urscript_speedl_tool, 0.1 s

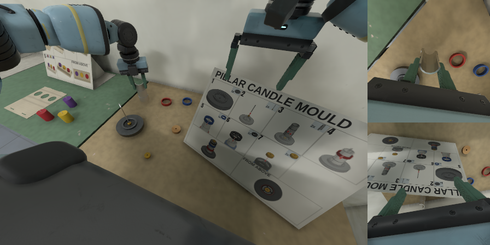R 169 162 273, 0 100 0, -92 0 38, 110. L -207 337 506, 0 100 1, 98 0 21, 40. Camera 451, 0 77 64, 100 0 0

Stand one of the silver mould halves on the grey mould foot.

speedl(in_tool([0.000, 0.000, 0.000, 0.00, 0.00, 0.00]), a=5) # right
rq_move(0) # right
speedl(in_tool([-0.042, -0.026, -0.026, -0.01, -0.04, -1.84]), a=5) # left
rq_move(180) # left
